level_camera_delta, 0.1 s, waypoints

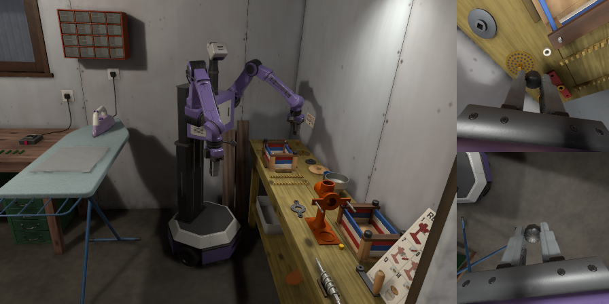R -44 595 1221, 0 100 0, 48 0 -88, 25. L 451 592 1844, 13 98 17, -78 0 62, 25. Base. Camera 760, 1 38 93, 100 -4 0

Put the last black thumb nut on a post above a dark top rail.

R501500500499500500475 L496501499500499500475
